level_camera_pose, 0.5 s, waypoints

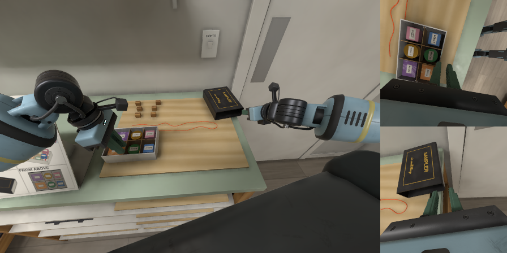R 252 412 468, -18 64 75, 97 0 24, 26. L -213 365 252, 22 97 3, 9 1 -100, 14. Base. Head -18 47. Camera 1379, 0 73 68, 100 0 0
R563603367482564575597500524026 L447591313522597503509501400014 B500500500 E500500

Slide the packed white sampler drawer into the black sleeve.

L447594315521598501506500400014 E499500
